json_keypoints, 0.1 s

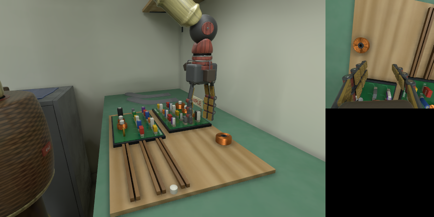R 736 -58 103, -1 0 -100, -95 -31 1, 67. Camera 511 -604 325, 16 94 -31, 98 -18 -4
{"arm": {"points": [737.8, -57.9, 223.0, 777.5, -44.0, 102.4, 694.5, -71.4, 103.6]}}

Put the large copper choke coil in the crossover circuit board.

{"arm": {"points": [783.2, -82.7, 219.9, 824.1, -69.2, 99.7, 741.2, -96.6, 100.1]}}
